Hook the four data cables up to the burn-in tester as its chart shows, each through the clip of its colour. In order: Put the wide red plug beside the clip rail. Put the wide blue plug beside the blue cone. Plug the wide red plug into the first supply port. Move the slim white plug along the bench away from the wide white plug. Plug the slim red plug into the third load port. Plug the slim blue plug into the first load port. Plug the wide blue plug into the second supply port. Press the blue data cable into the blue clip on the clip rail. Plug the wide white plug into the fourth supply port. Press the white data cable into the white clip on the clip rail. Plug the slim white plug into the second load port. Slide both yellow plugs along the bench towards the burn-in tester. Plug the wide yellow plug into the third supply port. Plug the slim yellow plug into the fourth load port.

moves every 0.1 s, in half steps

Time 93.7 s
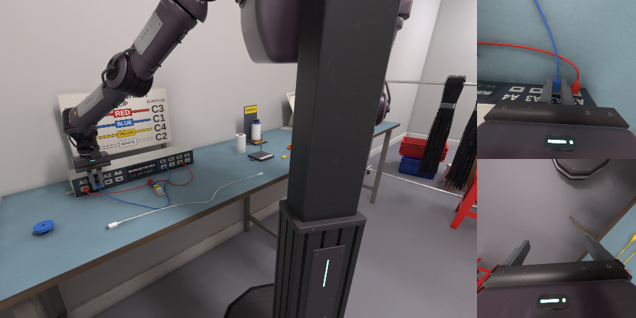C521 R631582502500600500403500523110e594523420 L369602449500600500424500435015e433500412

L483496521
L487496516
hold
hold
hold
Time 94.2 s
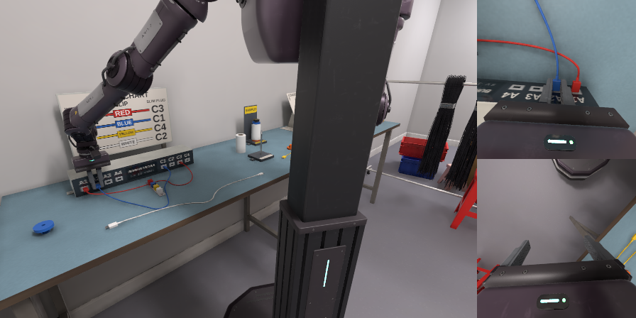C521 R631582502500600500403500523110e594524420 L368602449500600500424500435015e432499414

L495496507503500503500
L500496500501500502500
L505496496
L506496495500500500500
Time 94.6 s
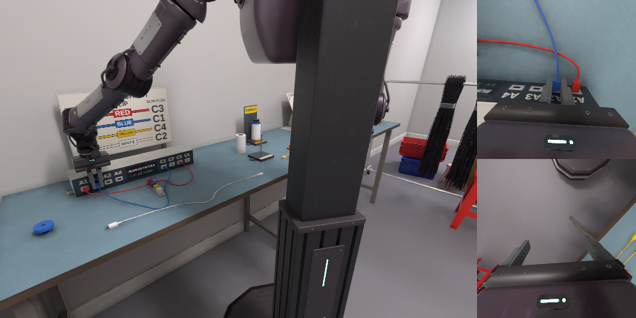C521 R630582502500600500403500523110e594524420 L368602449500600500424500435015e433501412

hold
hold
hold
L505496496500500500514
hold
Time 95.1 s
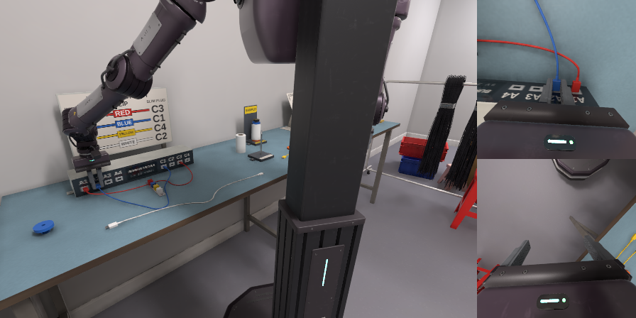C521 R631582502500600500403500523110e594524420 L369602449500600500424500435015e433501411

L506496495
hold
hold
hold
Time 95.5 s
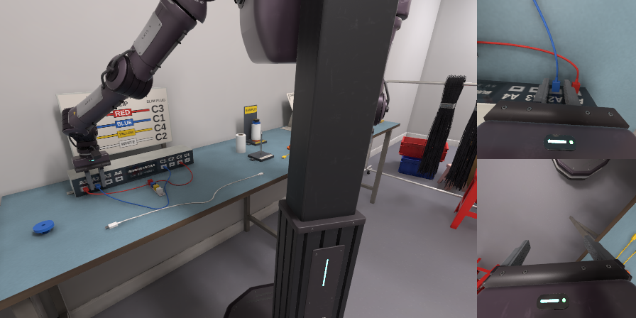C521 R631582502500600500403500523110e594523420 L369601449500600500424500435029e433501411

hold
L501498502e512512503
Le527526502
Le534530504
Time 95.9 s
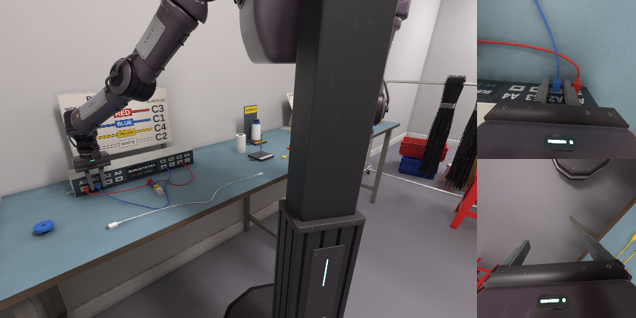C521 R631582502500600500403500523110e594524420 L369602449500600500424500435029e436504411

Le533526509
Le533522515
Le528516519
L502498499e523512522
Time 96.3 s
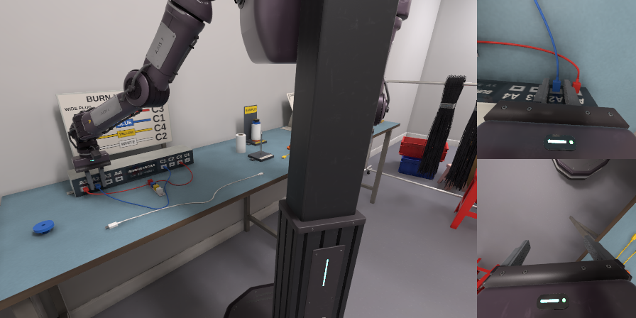C521 R631582502500600500403500523110e594524420 L369601449500600500424500435029e443509414

Le520508525
Le516504526
L503496497500500500500e510498528
Le504494530
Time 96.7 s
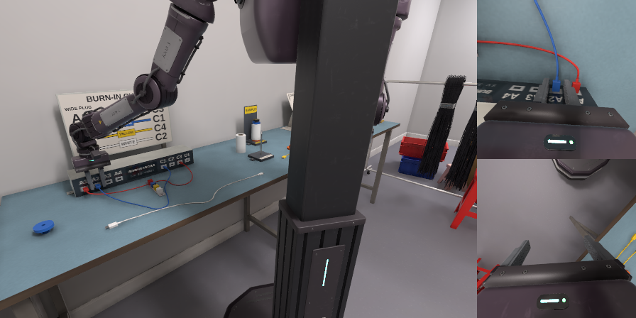C521 R631582502500600500403500523110e594523420 L369601449500600501424501435029e447510419

Le498488532
Le492484535
L502498499e486478534
Le482474532
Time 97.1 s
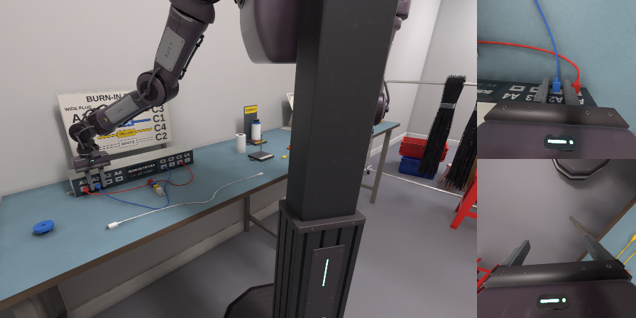C521 R631582502500600500403500523110e594524420 L369602449500600501424501435029e446507426

Le477468532
Le470464527
Le468462521
Le464460513
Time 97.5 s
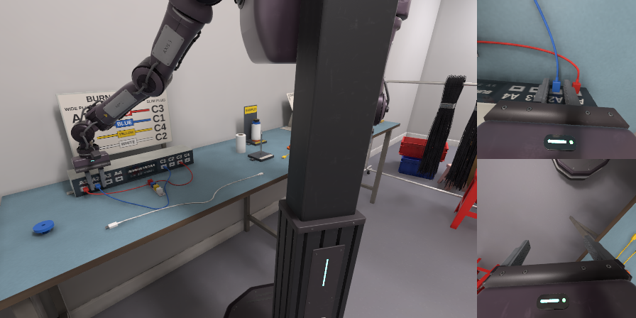C521 R631582502500600500403500523110e594524420 L369602449500600501424500435029e440500432

Le460458504
L504484499500496500500e476470509
L510466497500490500500e513492528
L525460496500476500500
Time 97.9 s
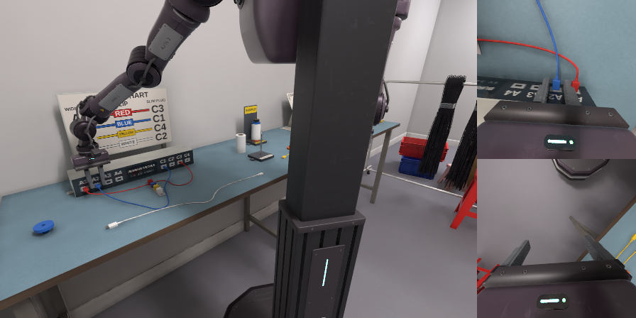C521 R630582502500600500403500523110e594524420 L369599449500600501426501432029e437495435

L543468496500456500500
L555482495500440500500
L558492489499434498500
L558500489499432498500
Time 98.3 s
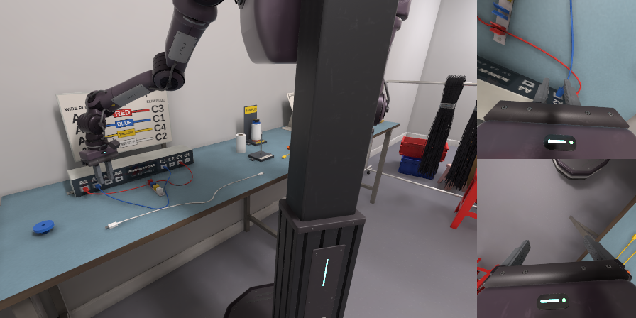C521 R631582502500600500403500523110e594524420 L380594448500600501459501409029e450499445

L555502492500432500500
L556500493500434500500
L558500492500434500500
L558500492500434500500
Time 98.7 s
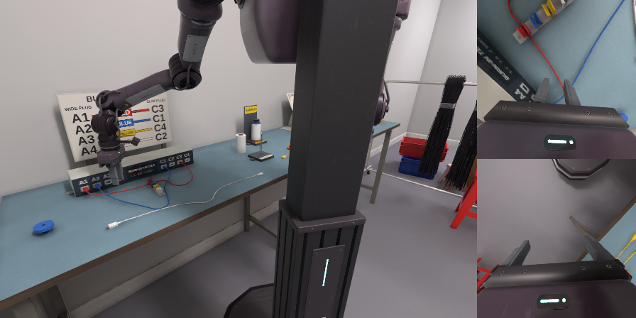C521 R631582502500600500403500523110e594524420 L390595446500600501504501400029e462498453

L558500492499432498500
L558502492499432498500e533476532
L555502492500434500500
L555502492500434500500
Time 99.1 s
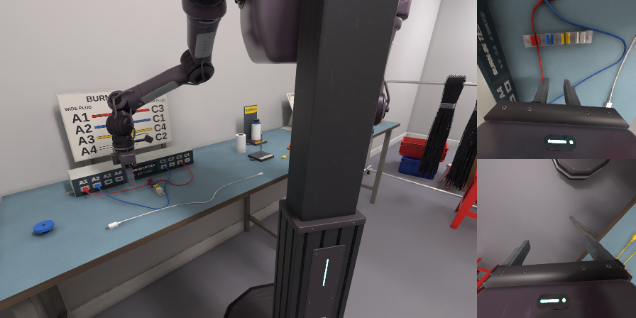C521 R631582502500600500403500523110e594523419 L403595445500600500553500415029e470494460

L558502492500434500500
L558500492500432500500
L557500491500432500500
L555502492500434500500
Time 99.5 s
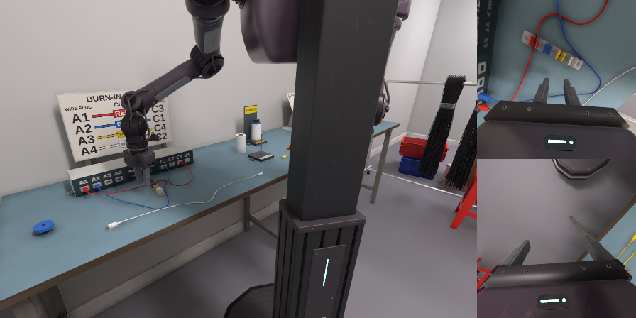C521 R631582502500600500403500523110e594523419 L415596443499600501588501453029e478488465

L555502492500434500500
L553500493499434498500e516466520
L551500493499438498500e512466518
L546502494500446500500e513470516
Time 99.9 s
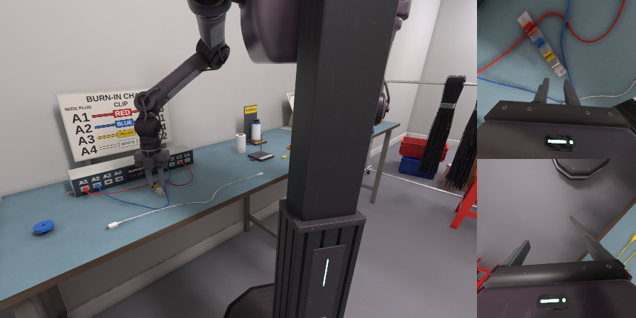C521 R631582502500600500403500523110e594523420 L429596442500600500600500507029e482481469

L541502493500454500500
L533500494500462500500
L525500496500470500500
L516500497500480500500
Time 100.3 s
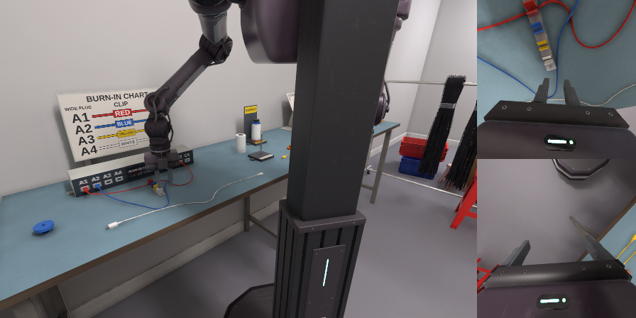C521 R631582502500600500403500523110e594524420 L436597441500600500593500536029e484477471

L506500498
L500500497500498500500
L500500497
hold
hold
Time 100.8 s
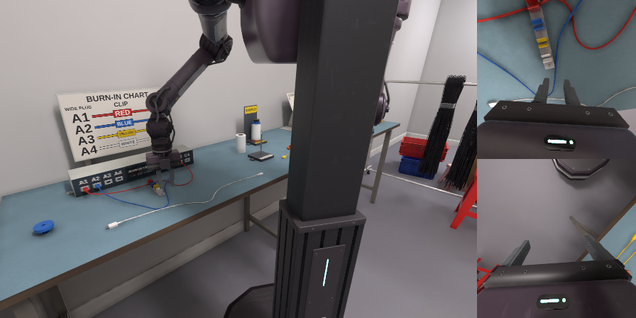C521 R631582502500600500403500523110e594524420 L437597441500600500592500540029e484477471

hold
hold
L499500498
hold
L497500497
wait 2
L498516501500500500484
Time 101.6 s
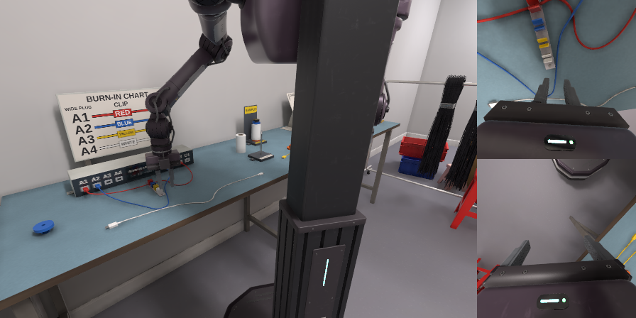C521 R631582502500600500403500523110e594524420 L437597441500600500592500540029e484477471

L495532504
L495538504
L497534500
L499526498
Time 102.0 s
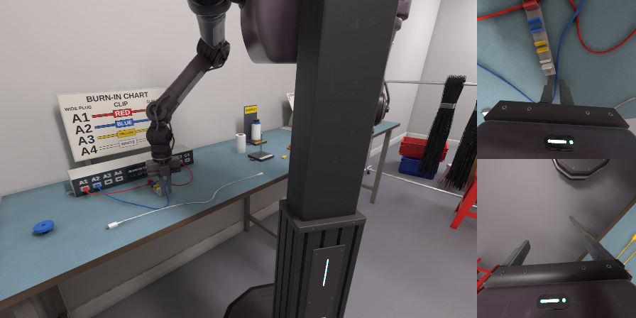C521 R631582502500600500403500523110e594524420 L436605442500600499592500540013e482482469

L500520497
L502510499
L502502499
hold
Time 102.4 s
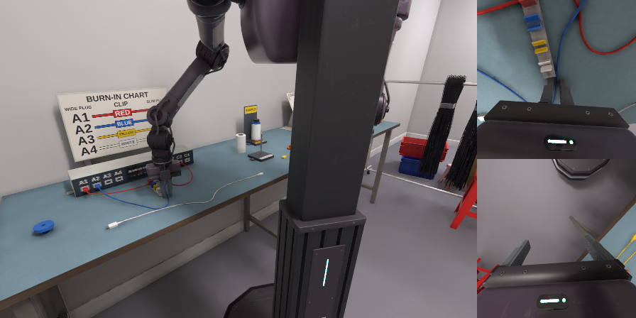C521 R631582502500600500403500523110e594524420 L436607442500600499592501540013e481483468

hold
L500500500502500499487
hold
hold
hold
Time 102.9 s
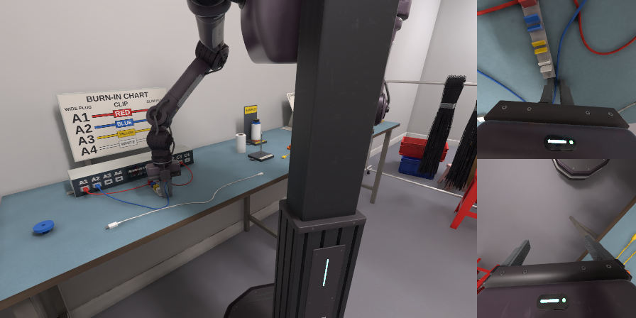C521 R631582502500600500403500523110e594524420 L436607442500600500592500540007e481483468

L500500497
hold
L500488497500502500500
L500468500
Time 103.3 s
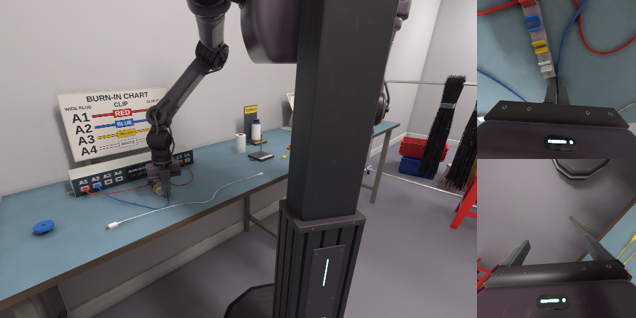C521 R631582502500600500403500523110e594524420 L436607442500600500592500540003e481483468

L494450502500510500500
L484438503500520500500
L472448500502534499500
L453472499502552499500
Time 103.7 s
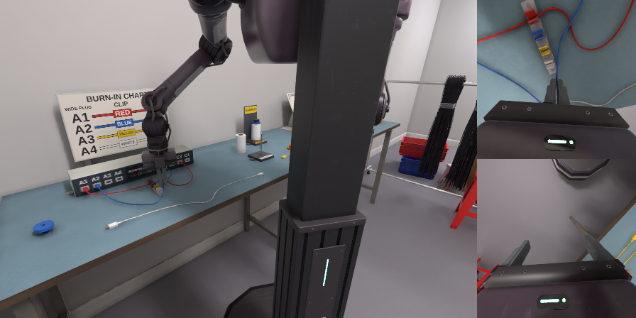C521 R631582502500600500403500523110e594524420 L432595442500600500597500525003e483479471

L442492495500562500500e473526486
L440498499500566500500
L444500504500566500500
L451502509500564500500
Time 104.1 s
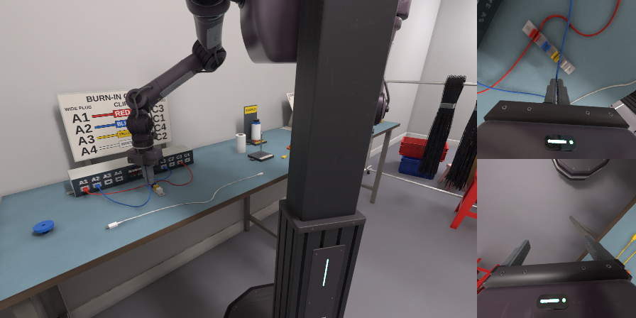C521 R631582502500600500403500523110e594523420 L420594443501600500597499476003e478485467

L454504514501564502500
L458506518501562502500
L466512525500554500500
L478520533500542500500
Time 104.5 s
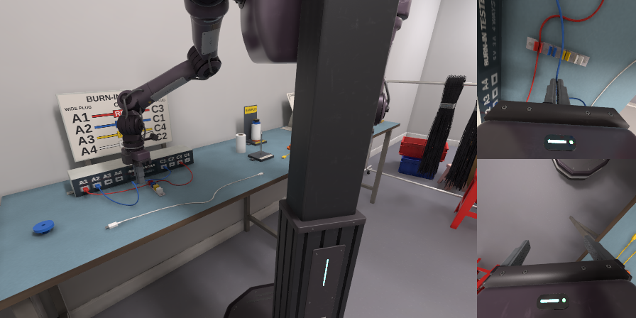C521 R631582502500600500403500523110e594523420 L411596447500600500576499435003e474491463

L487522531500528500500
L494518525500518500500
L498510517501510502500
hold
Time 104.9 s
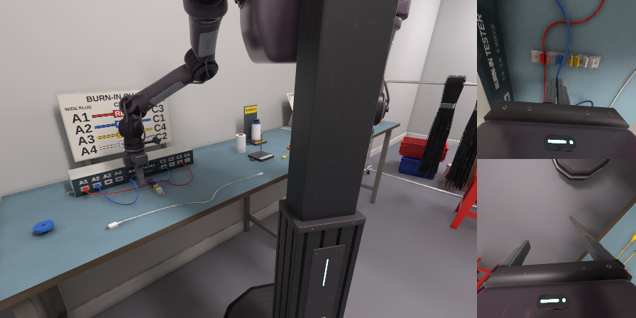C521 R631582502500600500403500523110e594523420 L409600453500600499565499424003e472493461

hold
L500498497502500499500
hold
hold
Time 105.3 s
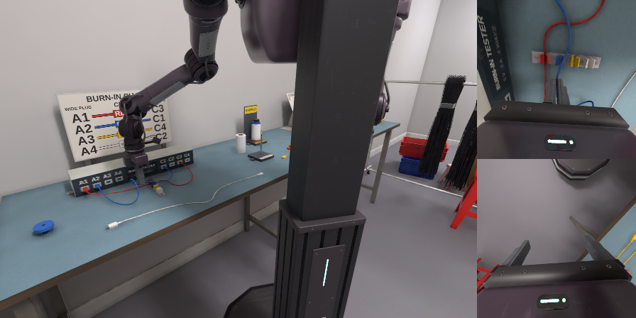C521 R631582502500600500403500523110e594523419 L409600453501600500565500424003e472493461

hold
L492498496498500501500
L482498494
L485498494
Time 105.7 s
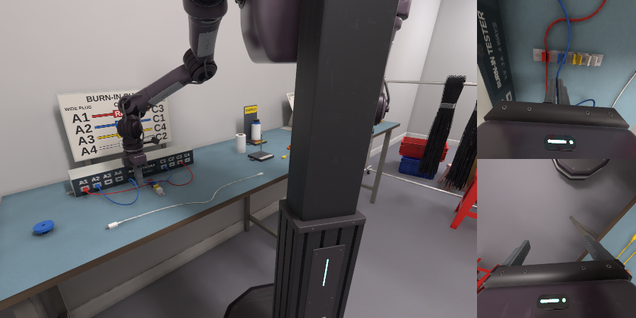C521 R631582502500600500403500523110e594523420 L406600453500600499565500424003e471493460

hold
hold
hold
hold
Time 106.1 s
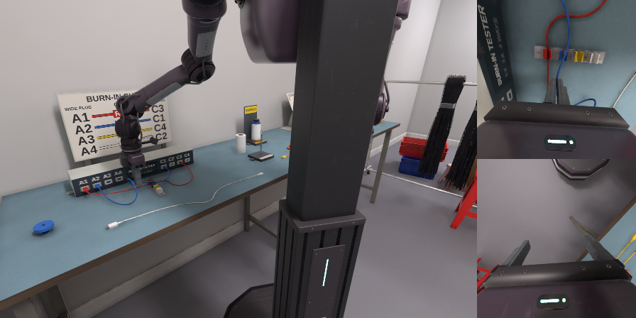C521 R631582502500600500403500523110e594523420 L406600453500600500565500424003e470493460

hold
L495498494
L491498492501498502500
L492498493
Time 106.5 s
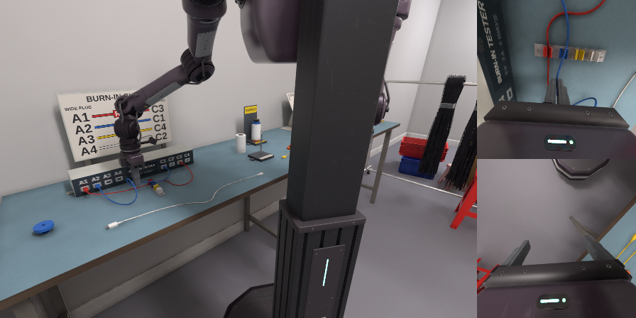C521 R631582502500600500403500523110e594523420 L405600452500600500565500424003e469493460

hold
hold
hold
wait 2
L502510499
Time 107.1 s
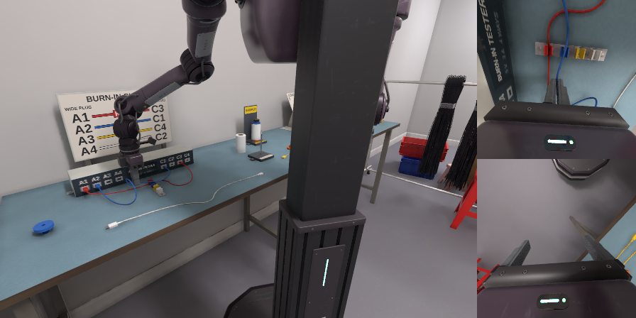C521 R631582502500600500403500523110e594523420 L404600452499600500565500424003e469493460

L502520499
L500522497
L500520497
L502520493
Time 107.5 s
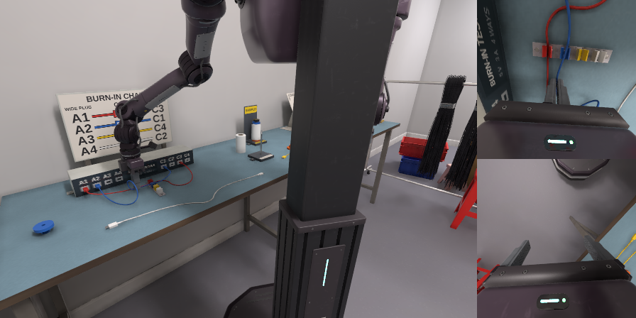C521 R631582502500600500403500523110e594523420 L404605452500600500565500424003e468495458

L504516492
L503508495
hold
hold
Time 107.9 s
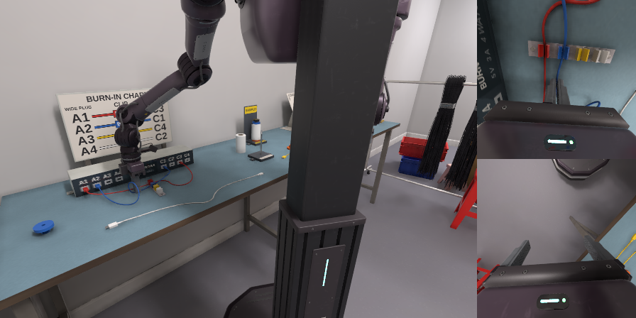C521 R631582502500600500403500523110e594523420 L405607450499600500565500424003e467496457

hold
hold
hold
hold
L502498499502500499521
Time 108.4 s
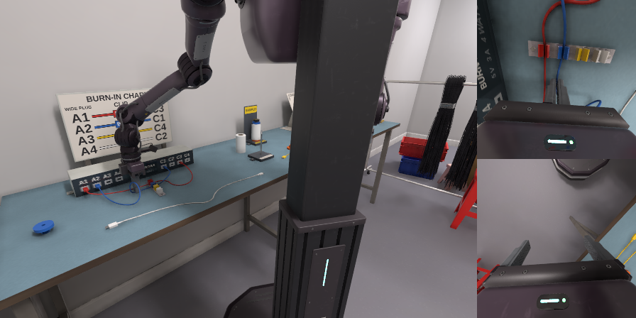C521 R631582502500600500403500523110e594523420 L405607451500600500565500424003e467496457

hold
hold
hold
hold
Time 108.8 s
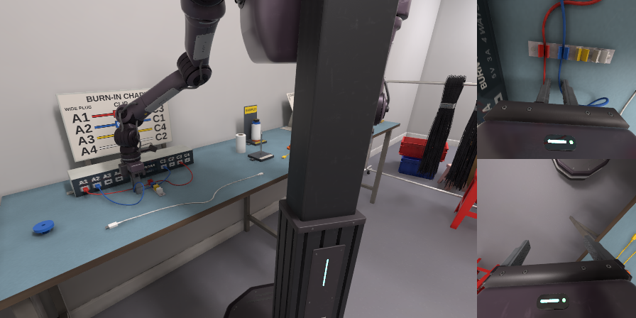C521 R631582502500600500403500523110e594523420 L405607451500600501565500424024e467496456

hold
L503490495e499492508
L507472492
L508454494
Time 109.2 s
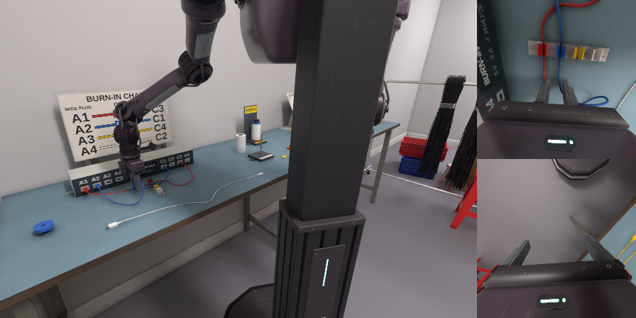C521 R631582502500600500403500523110e594524420 L406603450500600501565500424024e468495458

L506440495
L503438497
L502446499
L500462497
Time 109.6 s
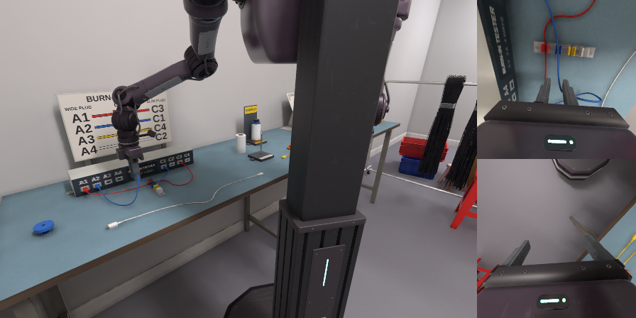C521 R631582502500600500403500523110e594524420 L406591449500600501565501424024e472491462

L499482498
hold
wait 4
L502498499500500500476
hold
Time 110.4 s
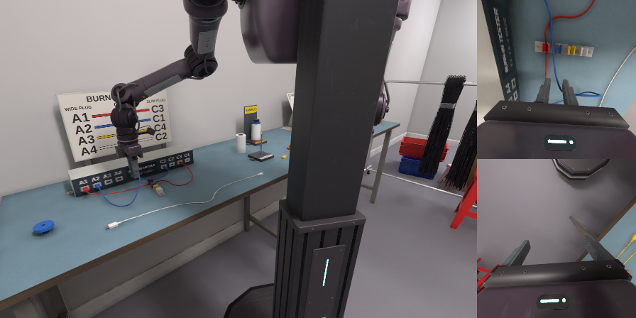C521 R631582502500600500403500523110e594524420 L406590449500600500565500424024e472490463

hold
hold
hold
hold
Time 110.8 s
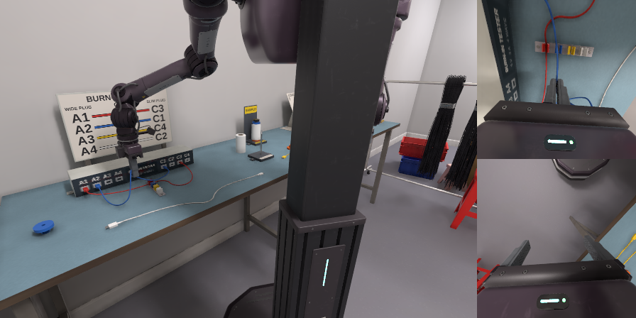C521 R631582502500600500403500523110e594524420 L406590450500600500565500424002e472490463

hold
hold
L500506500
L498520501
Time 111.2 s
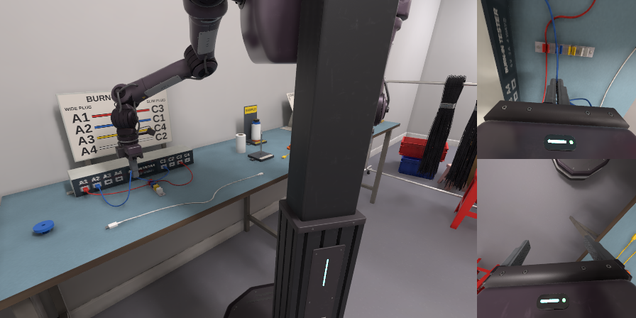C521 R631582502500600500403500523110e594524420 L406591450500600500565500424002e472490463

L498530504
L498534507
L498530504
L498524501498500501500
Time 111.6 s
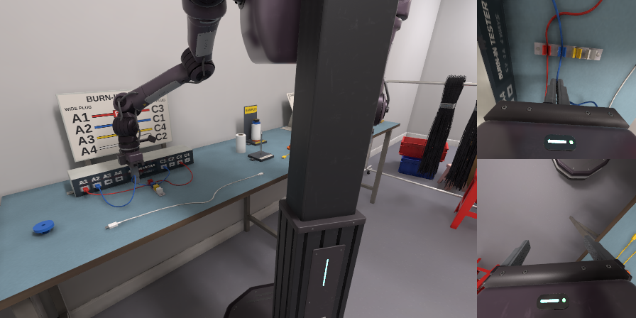C521 R631582502500600500403500523110e594524420 L405598451500600500565500424002e470493461

L500514503
hold
hold
hold
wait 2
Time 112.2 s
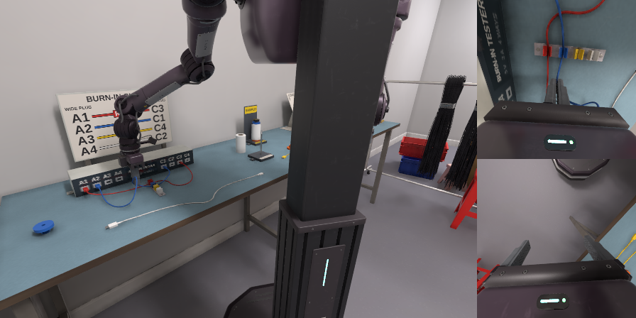C521 R631582502500600500403500523110e594524420 L405600451500600500565500424002e469493460

L503510497
L505520496502500499500
L503522495
L502520496
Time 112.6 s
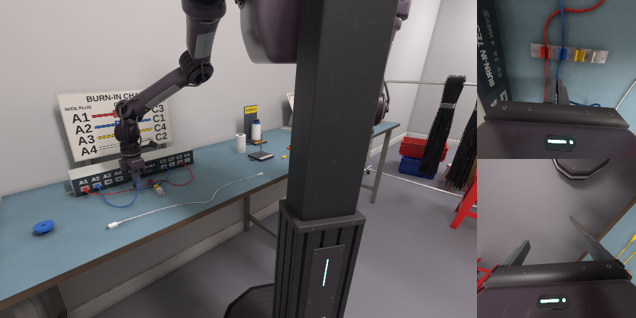C521 R631582502500600500403500523110e594524420 L405603451501600500565500424002e468495459

L502520496
L505518496
L505510496
hold
